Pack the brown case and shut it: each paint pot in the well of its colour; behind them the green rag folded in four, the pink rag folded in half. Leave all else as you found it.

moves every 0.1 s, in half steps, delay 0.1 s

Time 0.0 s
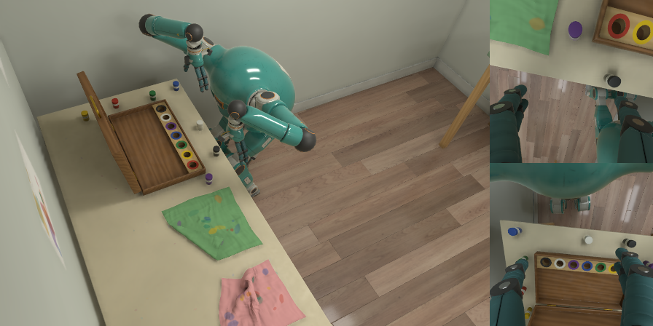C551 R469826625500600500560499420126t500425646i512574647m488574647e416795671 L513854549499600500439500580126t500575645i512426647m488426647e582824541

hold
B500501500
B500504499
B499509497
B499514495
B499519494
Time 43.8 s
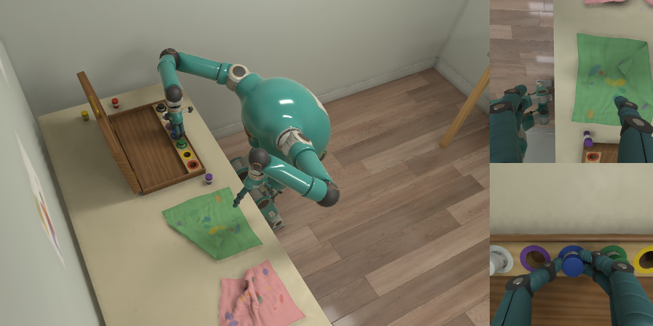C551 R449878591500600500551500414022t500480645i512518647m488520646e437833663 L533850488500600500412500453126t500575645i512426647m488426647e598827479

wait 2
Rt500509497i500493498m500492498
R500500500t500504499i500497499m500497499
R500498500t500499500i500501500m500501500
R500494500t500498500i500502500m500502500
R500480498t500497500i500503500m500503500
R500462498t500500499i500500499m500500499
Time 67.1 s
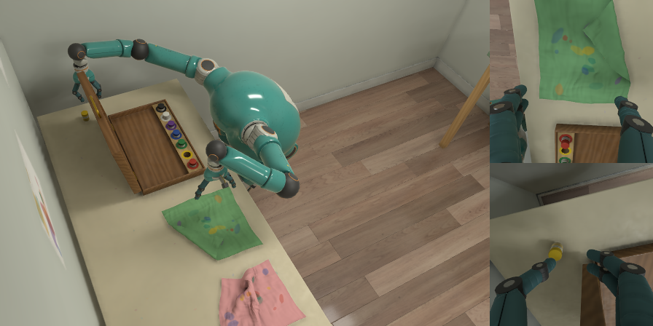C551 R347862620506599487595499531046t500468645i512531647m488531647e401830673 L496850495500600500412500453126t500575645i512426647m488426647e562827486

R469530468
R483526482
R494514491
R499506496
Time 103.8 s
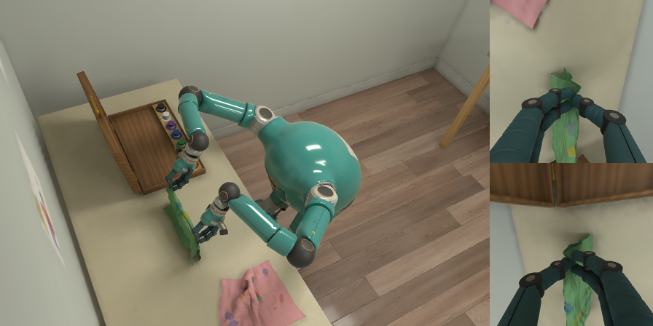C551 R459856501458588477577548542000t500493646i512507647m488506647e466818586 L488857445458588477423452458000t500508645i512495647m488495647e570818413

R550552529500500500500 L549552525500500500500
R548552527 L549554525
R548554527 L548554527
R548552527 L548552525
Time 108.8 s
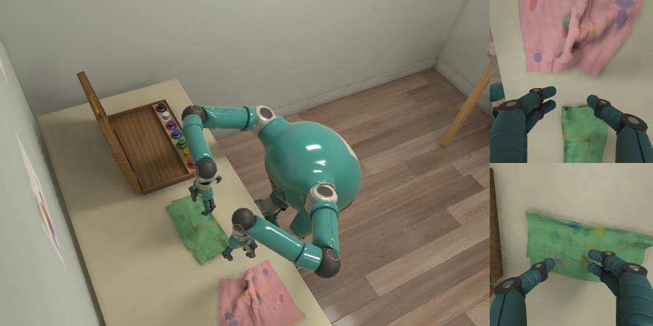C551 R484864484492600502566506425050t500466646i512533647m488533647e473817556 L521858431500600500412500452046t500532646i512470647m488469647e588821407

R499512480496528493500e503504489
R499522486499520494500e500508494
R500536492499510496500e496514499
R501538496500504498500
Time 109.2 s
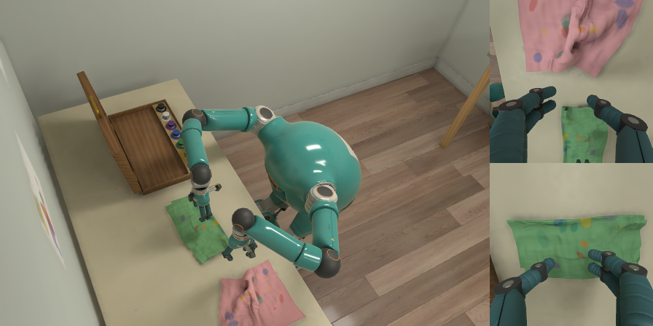C551 R484868479499600501549501413050t500466646i512533647m488533647e473820552 L521858431500600500412500452046t500532646i512470647m488469647e588821407

R500522498
R500508500
hold
hold
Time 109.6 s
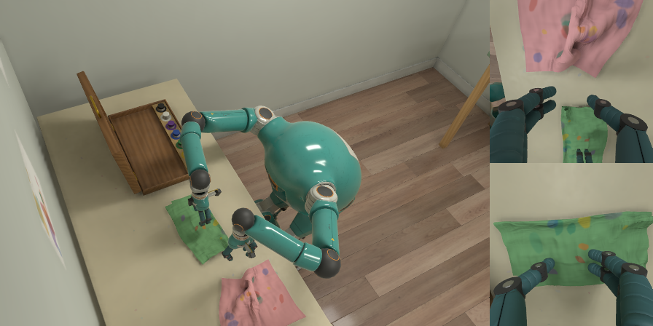C551 R484872479500600500548501412050t500466646i512533647m488533647e472821552 L521858431500600500412500452046t500532646i512470647m488469647e588821407

hold
R496496493500498500500
R492494485500496500500
R492496485500494500500
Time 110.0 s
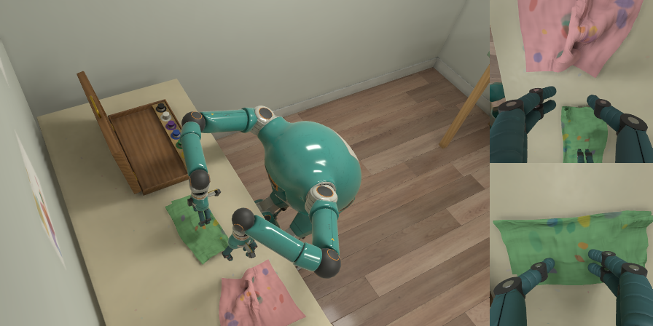C551 R483871478500600500549500413050t500466646i512533647m488533647e473821552 L521858431500600500412500452046t500532646i512470647m488469647e588821407

R493500489
R496504493
hold
R500504500
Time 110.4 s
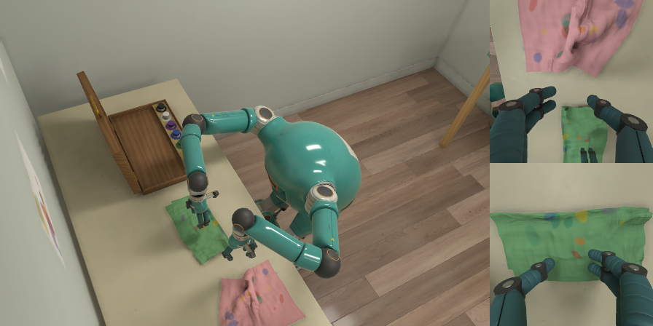C551 R482872476500600500551500414050t500466646i512533647m488533647e474822550 L521858431500600500412500452046t500532646i512470647m488469647e588821407

hold
hold
hold
R504514499498498499500
R506530500
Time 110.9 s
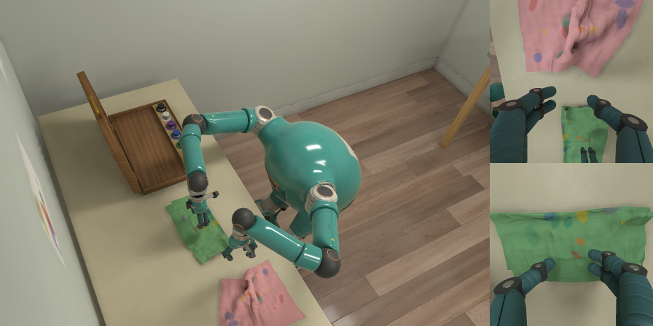C551 R482872476500600500551500414050t500466646i512533647m488533647e473822550 L521858431500600500412500452046t500532646i512470647m488469647e588821407

R504540501498500499500
R504542501
R502540501
R502532500
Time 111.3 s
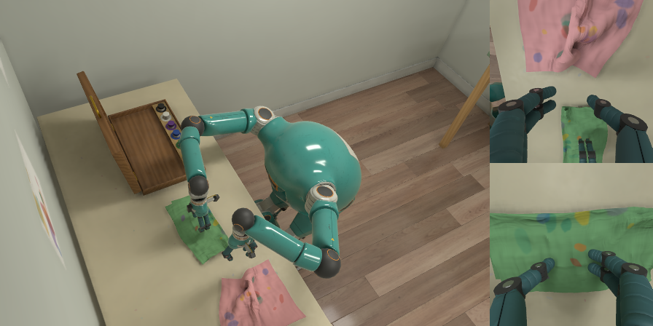C551 R483880476501600499551499414050t500466646i512533647m488533647e472826551 L521858431500600500412500452046t500532646i512470647m488469647e588821407

R500520500
R500510500
R500506500500500498500
hold
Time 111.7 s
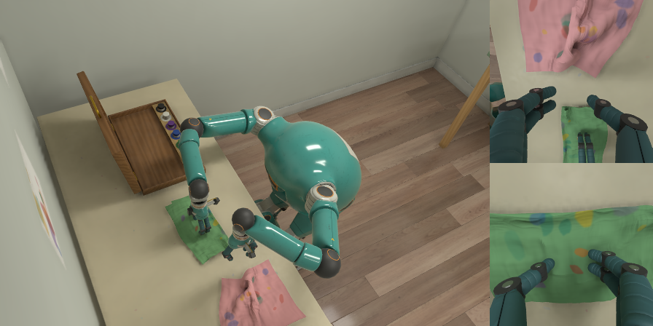C551 R483884476500600498551498414050t500466645i512533646m488533647e471829551 L521858431500600500412500452046t500532646i512470647m488469647e588821407

hold
Rt500505500i500495500m500495500
hold
Ri500495500m500495500
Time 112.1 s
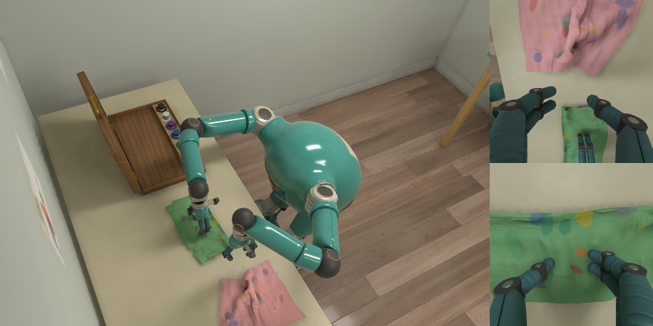C551 R483884476501600498551498414047t500467645i512531647m488531647e471829551 L521858431500600500412500452046t500532646i512470647m488469647e588821407

Rt500505500i500495500m500495500
Rt500505500i500495500m500495500
Rt500505500i500495500m500495500
Rt500505500i500495500m500495500
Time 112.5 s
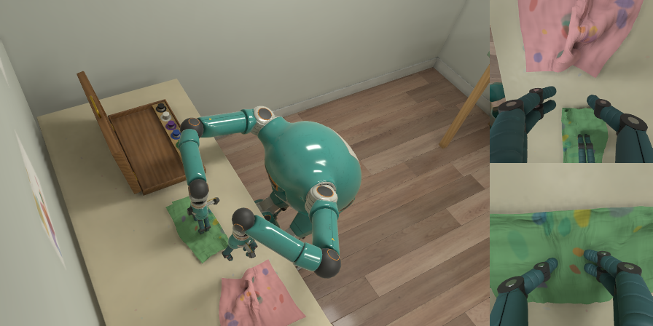C551 R483884476501600498551498414037t500471645i512526647m488526647e471829551 L521858431500600500412500452046t500532646i512470647m488469647e588821407

Rt500505500i500495500m500495500
Rt500505500i500495500m500495500
Rt500505500i500495500m500495500
Rt500505500i500495500m500495500
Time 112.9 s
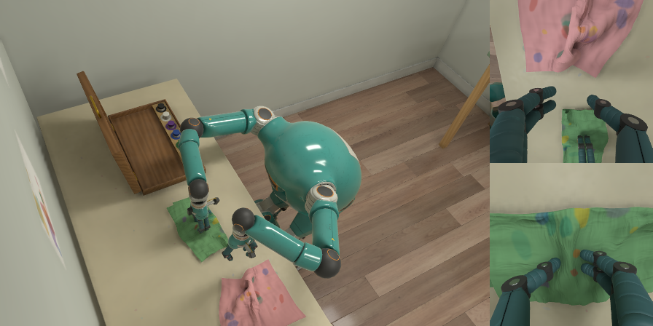C551 R483884476501600498551498414026t500477645i512520647m488520647e471829551 L521858431500600500412500452046t500532646i512470647m488469647e588821407

Rt500505500i500495500m500495500
Rt500504500i500495500m500495500
Rt500504500i500495500m500495500
Rt500504500i500495500m500495500
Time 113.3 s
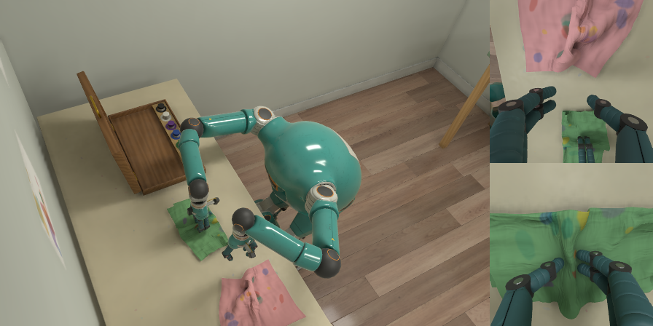C551 R483884476501600498551498414017t500481645i512515647m488516647e471829551 L521858431500600500412500452046t500532646i512470647m488469647e588821407

Rt500504500i500495500m500495500
Rt500504500i500495500m500495500
Rt500504500i500495500m500495500
Rt500504500i500495500m500495500
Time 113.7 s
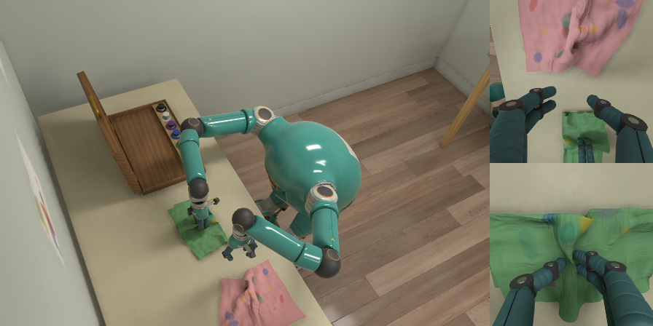C551 R483884476501600498551498414008t500485645i512510647m488510647e471829551 L521858431500600500412500452046t500532646i512470647m488469647e588821407

Rt500504500i500495500m500495500
Rt500504500i500495500m500495500
Rt500505500i500494500m500494500
Rt500500499i500493500m500494500
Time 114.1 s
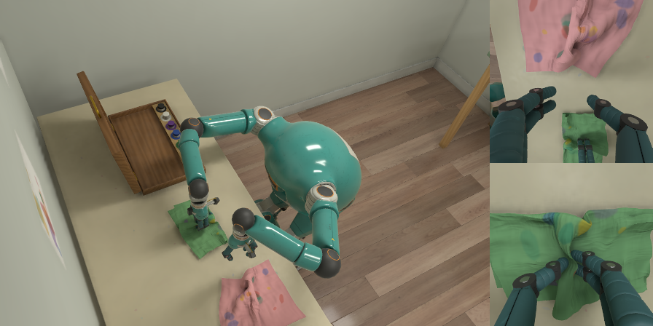C551 R483884476501600498551498414002t500487646i512506647m488507647e471829551 L521858431500600500412500452046t500532646i512470647m488469647e588821407

Rt500503499i500496499m500497499
Rt500508497i500494497m500494497
Ri500494497m500494497
Rt500509497
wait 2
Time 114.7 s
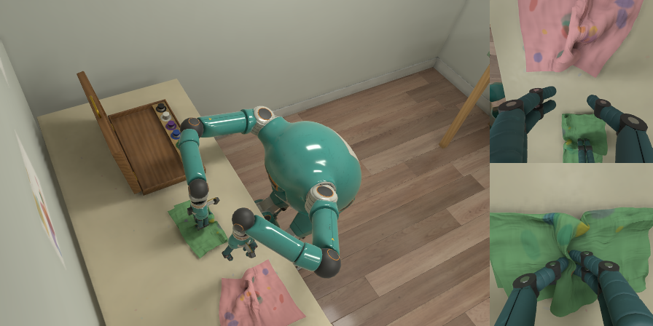C551 R483884476501600498551498414000t500487646i512504648m488505647e471829551 L521858431500600500412500452046t500532646i512470647m488469647e588821407

R500492500
R500478500e505480503
R500468498e507474502
R500466500e504484501
R500478500
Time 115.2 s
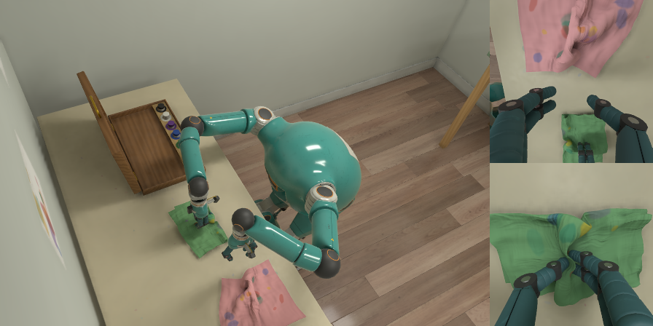C551 R483879476501600498551498414000t500488646i512504647m488504647e472825551 L521858431500600500412500452046t500532646i512470647m488469647e588821407

hold
hold
hold
R500482500
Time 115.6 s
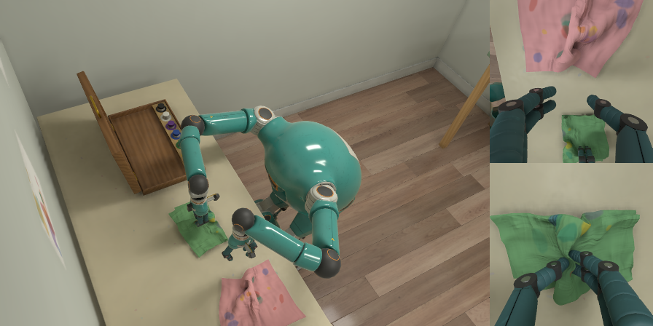C551 R483877476501600498551498414000t500488646i512504647m488504647e472825551 L521858431500600500412500452046t500532646i512470647m488469647e588820407

R500460500
R500434500
R500416500
R500406498500500502500e524452496
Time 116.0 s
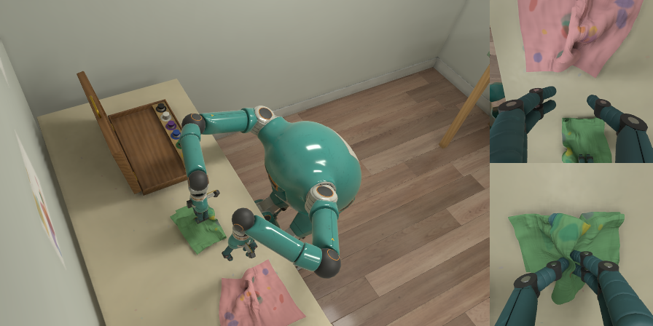C551 R483869476502600498551498414000t500488646i512504647m488504647e473822551 L521858431500600500412500452046t500532646i512470647m488469647e588820407

R498404500e528448495
R491406513
R482416527502500501500
R467438549505502503500
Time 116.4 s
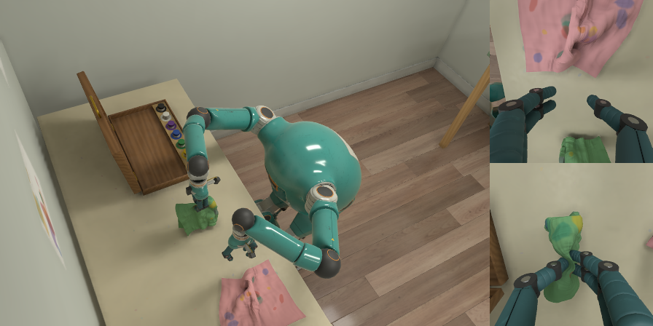C551 R482846478501600498552498414000t500488646i512504647m488504647e479810551 L521858431500600500412500452046t500532646i512470647m488469647e588821407

R455460569507502504500
R446480581509502504500e479490563
R444494588509500504500e476494568
R440500591509500504500e475502574
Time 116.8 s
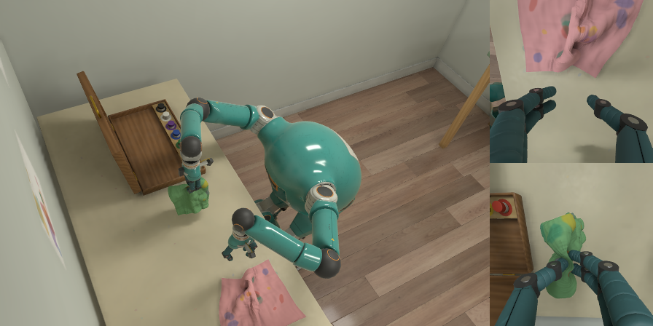C551 R474839491498600503551503414000t500488646i512504647m488504647e476807559 L521858431500600500412500452046t500532646i512470647m488469647e588821407

R441502593510502506500e482498575
R442502591510502506500e492488574
R442500591509500504500e493494572
R442498591509500504500e492504568
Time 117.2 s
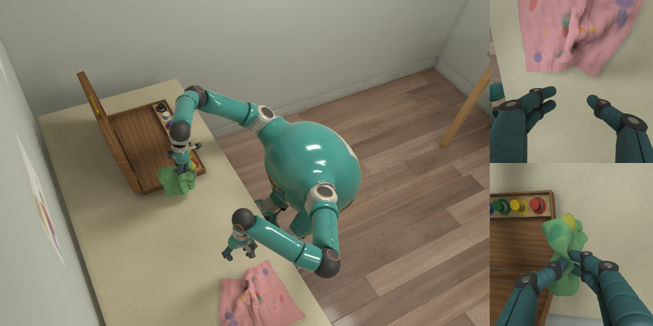C551 R461839511495599509550511414000t500488646i512504647m488504647e472806576 L521858431500600500412500452046t500532646i512470647m488469647e588821407

R440500591510502506500e496504565
R442500591510502506500e504496565
R442500591509500504500e507496562
R442500591509500504500e510496557
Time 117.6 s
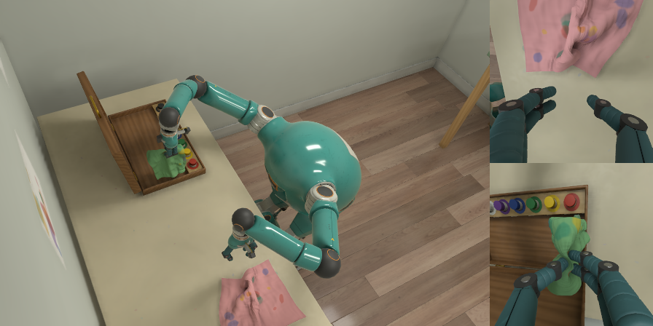C551 R447839534491598516548519415000t500488646i512504647m488504647e472806594 L521858431500600500412500452046t500532646i512470647m488469647e588821407

R440500591510502506500e512496555
R442498591508502506500e511498551
R442498591508500506500e507504546
R440500591510500506500e508506541
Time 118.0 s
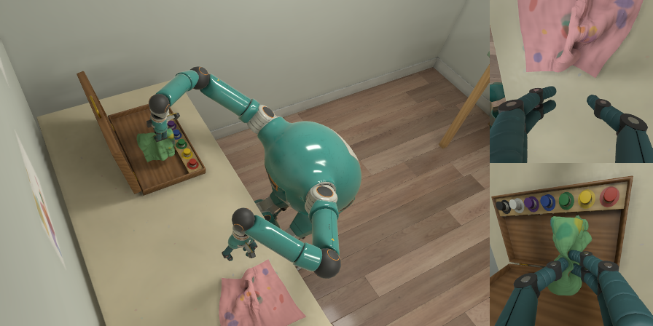C551 R436839552488597522547525415000t500488646i512504647m488504647e474806603 L521858431500600500412500452046t500532646i512470647m488469647e588821407

R440500591509502504500e507508535
R442500589509502504500
R442500591510500506500
R442500591510500506500
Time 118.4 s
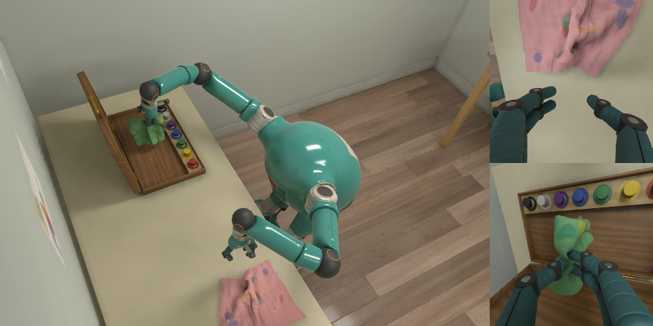C551 R423839572486595528546531417000t500488646i512504647m488504647e476808611 L521858431500600500412500452046t500532646i512470647m488469647e588821407

R442500589510500506500
R445504586510500506500
R450510581510500508500e502508518
R456518571510500508500e504508517
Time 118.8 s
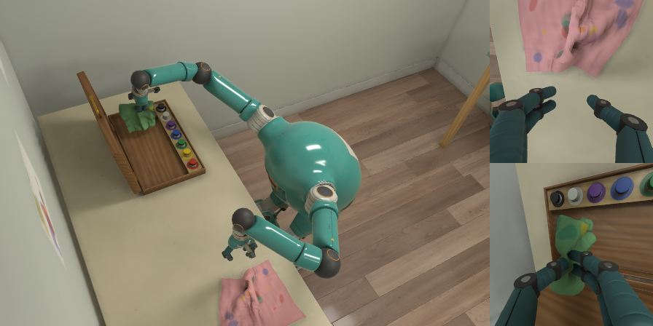C551 R411839592482592534544539419000t500488646i512504647m488504647e476811616 L521858431500600500412500452046t500532646i512470647m488469647e588821407

R464524563512500507500
R470534553514500507500
R474542546513500509500
R485550524512500507500
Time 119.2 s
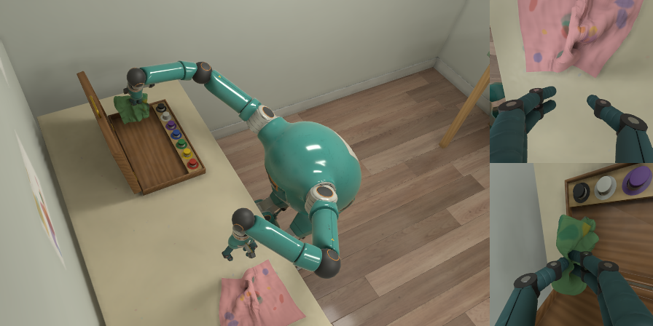C551 R402844607478588542542548423000t500488646i512503647m488504647e476814620 L521858431500600500412500452046t500532646i512470647m488469647e588821407

R499558504510500506500
R509560485507500504500
R515560476505500503500
R518558467
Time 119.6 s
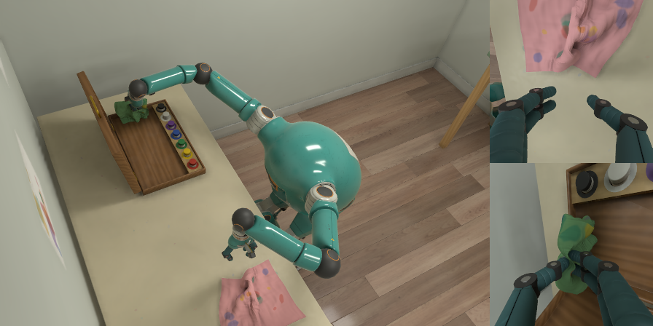C551 R401856609474583549539555427000t500488646i512503647m488504647e476819623 L521858431500600500412500452046t500532646i512470647m488469647e588821407

R521556462e497502497
R523554461
R523552461
R518548467
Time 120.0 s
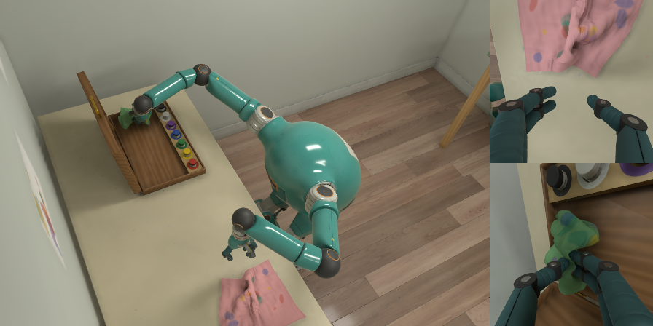C551 R406870600473582550539557428000t500488646i512503647m488504647e475821623 L521858431500600500412500452046t500532646i512470647m488469647e588821407

R516540471
R515532476
R511524479
R507514486
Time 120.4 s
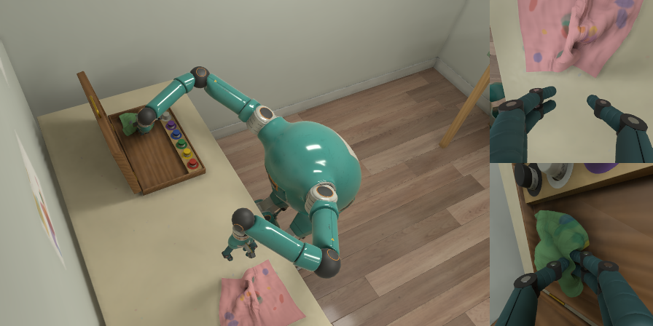C551 R409878595473582550539557427000t500488646i512503647m488504647e474822621 L521858431500600500412500452046t500532646i512470647m488469647e588821407

hold
hold
hold
hold
Ri500495498m500495498
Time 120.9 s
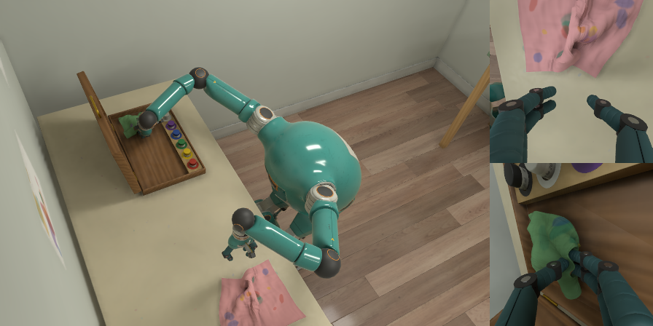C551 R410879593473583550539557427000t500488646i512503647m488504647e473822620 L521858431500600500412500452046t500532646i512470647m488469647e588821407

Rt500503498i500500498m500500498
Rt500497499i500509499m500509499
Rt500492500i500515500m500514500
Rt500491500i500514500m500514500
Rm500509500
Rt500498500i500504500m500504500
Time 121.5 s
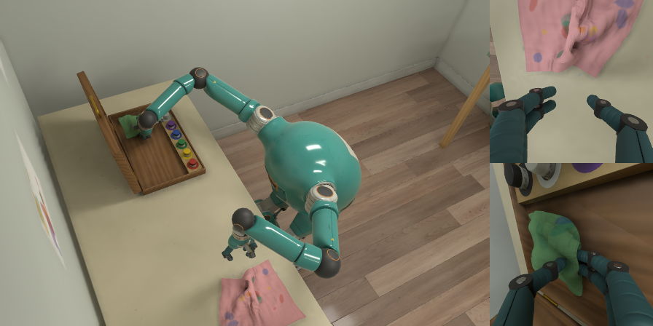C551 R410879593473583550539556427016t500482645i512515647m488515646e473822620 L521858431500600500412500452046t500532646i512470647m488469647e588821407

hold
R500498500
R503484495
R505468488
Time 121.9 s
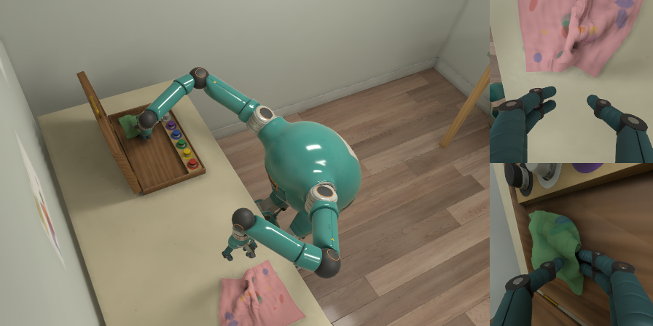C551 R410878593474583550539556427022t500480645i512519646m488519646e473822620 L521858431500600500412500452046t500532646i512470647m488469647e588821407

R507456486
R505444488
R504430491
R503422495t500495500i500505500m500504500e508472492
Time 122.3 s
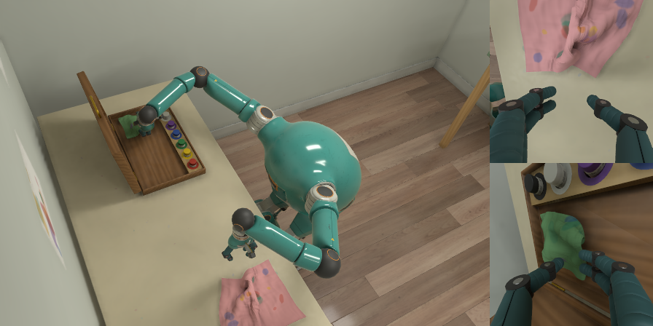C551 R411866590473583550539556427022t500480645i512519646m488519646e474819619 L521858431500600500412500452046t500532646i512470647m488469647e588821407

R504432493495496497500t500491500i500509500m500509500
R507450488492494494500
R510474481489490488500
R512490474484486485500
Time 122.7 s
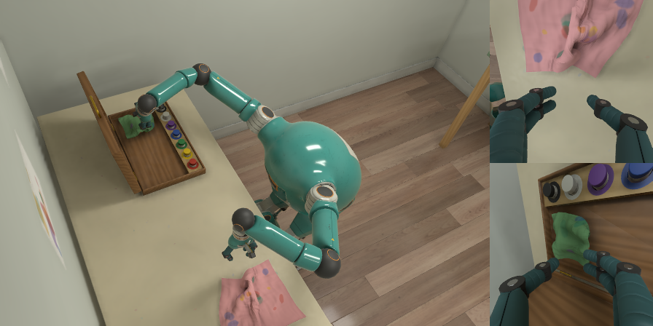C551 R412855588475586545544552426037t500472645i512526647m488527646e475815618 L521858431500600500412500452046t500532646i512470647m488469647e588821407

R516498471479484483500
R519500470479482481500
R519502468479482481500
R518502467477482481500
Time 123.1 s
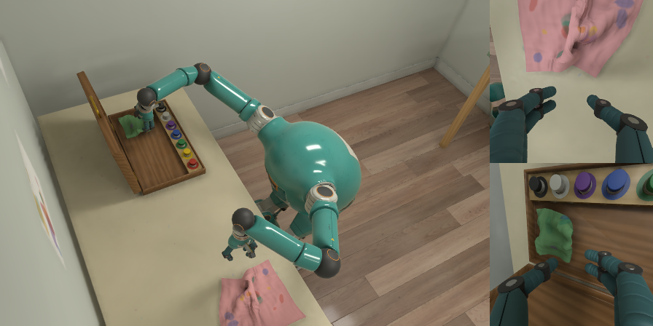C551 R416855581482594529559534426039t500471645i512528647m488528646e476815619 L521858431500600500412500452046t500532646i512470647m488469647e588821407

R518502467477482481500
R516502467477482481500
R515502469479482483500
R514502474482484484500
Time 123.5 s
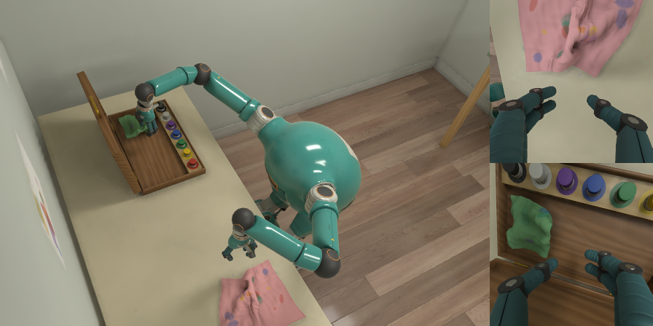C551 R420855573492599510572512432040t500471645i512528647m488528646e475816619 L521858431500600500412500452046t500532646i512470647m488469647e588821407

R512502481486488487500
R507500486490492492500
hold
hold
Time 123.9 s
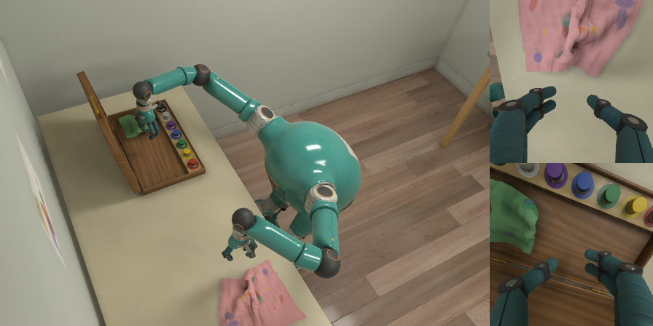C551 R422855569500600500578500437040t500471645i512528647m488528646e475817619 L521858431500600500412500452046t500532646i512470647m488469647e588821407

R500502500
hold
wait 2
B500501500
B501505500
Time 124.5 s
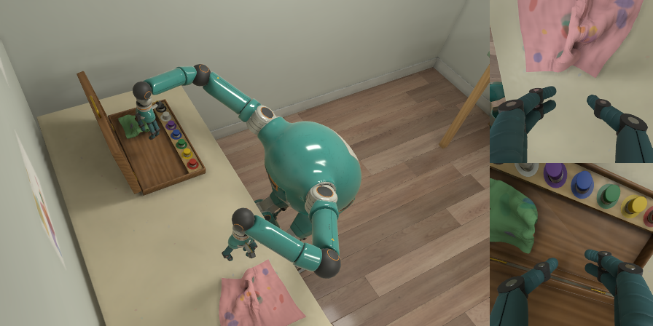C551 R422855569500600500578500437040t500471645i512528647m488528646e475817619 L521858431500600500412500452046t500532646i512470647m488469647e588821407

B502511500
B502517500
B503522500
B504526500
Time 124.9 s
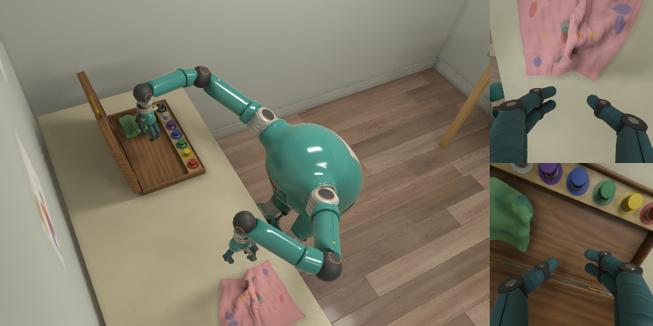C551 R424856564500600500578500437040t500471645i512528647m488528646e477817613 L523858426500600500412500452046t500532646i512470647m488469647e591821401

B504529500
B504532500
R502498500 B505535500
B505536500
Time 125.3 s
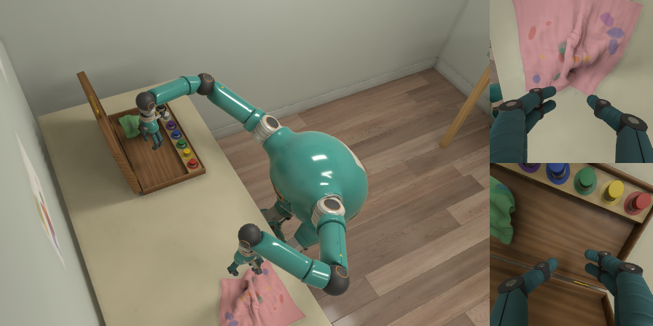C551 R428856553500600500578500437040t500471645i512528647m488528646e481817603 L527858415500600500412500452046t500532646i512470647m488469647e594821391

B505536500
B505535500
B504533500
B504530500
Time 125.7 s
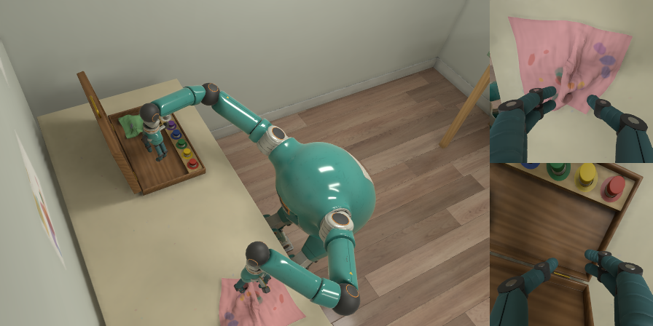C551 R434855538500600500578500437040t500471645i512528647m488528646e486817588 L533858400500600500412500452046t500532646i512470647m488469647e600821376

B504527500
B503523500
B502518500
B502512500
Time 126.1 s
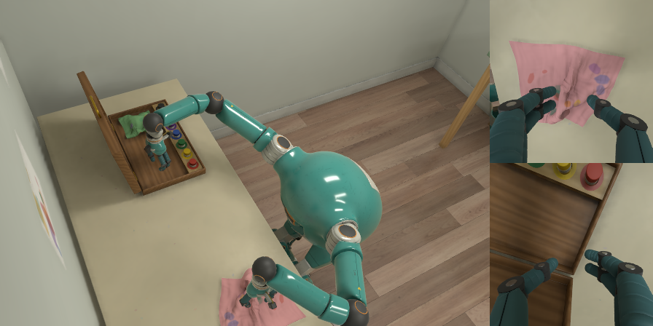C551 R438855527500600500578500437040t500471645i512528647m488528646e491817577 L537858389500600500412500452046t500532646i512470647m488469647e604821365

B501506500
hold
hold
hold
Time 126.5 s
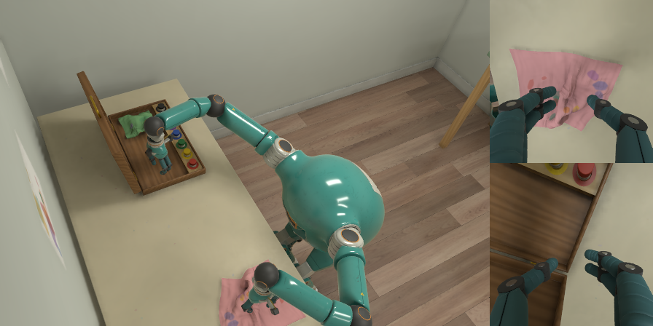C551 R440855524500600500578500437040t500471645i512528647m488528646e492817574 L538858386500600500412500452046t500532646i512470647m488469647e606821362

hold
hold
R514502488500496500500t500505500i500495500m500495500 L487502516500506500500t500495500i500506500m500505500
R531502476500490500500 L473506532500512500500
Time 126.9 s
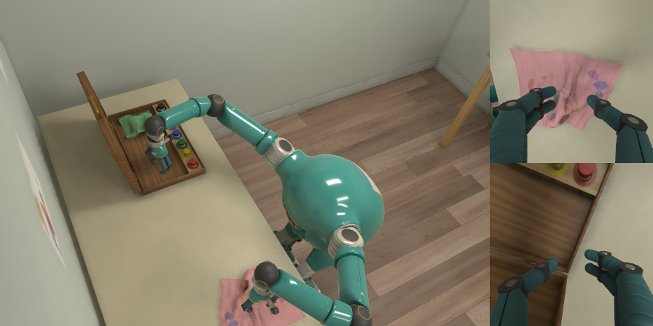C551 R441855523500600500579500438038t500472645i512527647m488527646e492817574 L537858387500600500411500454044t500531646i512470647m488470647e604821362

R549504459500484500500t500501500i500499500m500499500 L457510550500520500500t500494500i500506500m500505500
R565504447500480500500t500504499i500497499m500497499 L444512565500526500500t500494500i500506500m500505500
R575506438500478500500t500500501i500500501m500501500 L435514576500530500500t500494500i500506500m500505500
R580506433500476498500t500504500i500497500m500497500e499488486 L429518580500532500500t500494500i500506500m500505500e411496532
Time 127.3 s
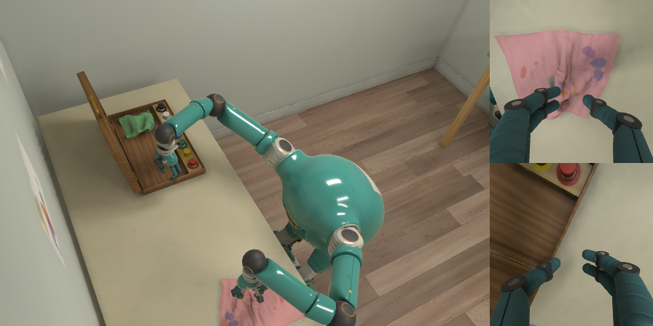C551 R452856514499600500585501448031t500476645i512524646m488524646e492817574 L528860398500600500405500468031t500525646i512477647m488476647e594820364

R582506432500474498500t500506498i500495499m500495499e497484478 L436524574500530500500t500494500i500506500m500505500
R582504432500474498500t500499500i500499500m500499501e495484472 L448532563500524500500t500494500i500506500m500505500
R582506432500474498500i500501500e493484465 L465542542500516500500t500494500i500506500m500505500
R582506432500474498500t500496501m500502501 L483546521500508502500t500494500i500506500m500505500
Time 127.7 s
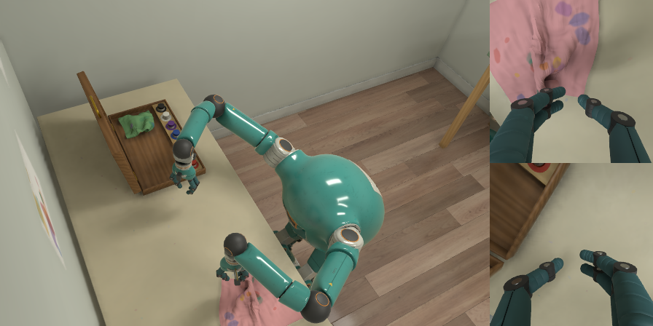C551 R470857499499600500594501465026t500478645i512521646m488522646e491814570 L515866414501600500401501488018t500517646i512484647m488481647e576821372

R584504432500474498500 L495534505t500494500i500506500m500505500
R584504432498476500500i500501500 L500516500t500494500i500506500m500505500
R582506432498476500500e496480441 L500504500t500494500i500506500m500505500
R582506432500474498500e498478433 Lt500494500i500506500m500505500
